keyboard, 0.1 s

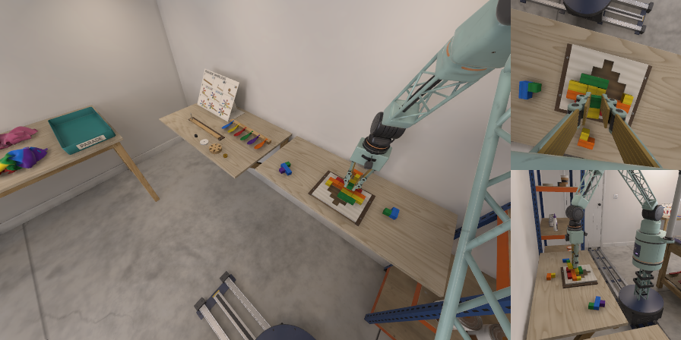R 477 697 545, 2 100 0, -81 1 59, 25. Base. Camera 790, 0 74 68, 100 0 0

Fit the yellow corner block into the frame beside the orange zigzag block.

> a19 f1 w3 e2 x13
